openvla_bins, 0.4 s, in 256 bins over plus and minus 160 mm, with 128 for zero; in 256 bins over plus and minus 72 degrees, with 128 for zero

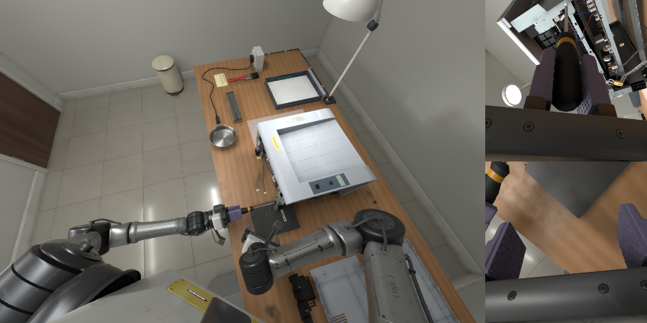R 68 266 573, 20 -3 98, 90 39 -17, 94. L -18 208 666, 97 -23 11, -16 -21 97, 24. Base. Head 24 66. Camera 827, 0 -41 -91

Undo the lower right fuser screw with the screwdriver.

128 128 128 128 128 128 254 133 127 130 88 138 124 1 128 128 128 128 128
